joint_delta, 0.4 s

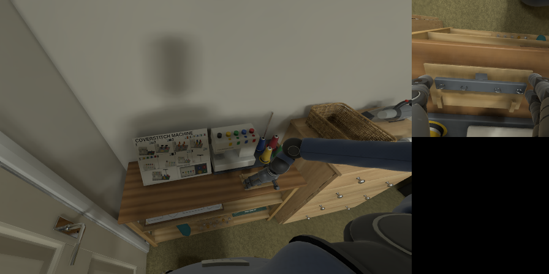R joints 47 75 -81 125 -57 -35 38, 506 -435 38, 21 0 -98, 1 100 0, 152, tips 0 -91 177, 15 89 178, -15 90 178. Torso joints 819. Base. Camera 133 -27 876, 69 -15 -71, -22 -98 0

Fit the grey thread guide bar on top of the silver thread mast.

R500500500500500500500478t500508501i500493501m500492501 B500500500
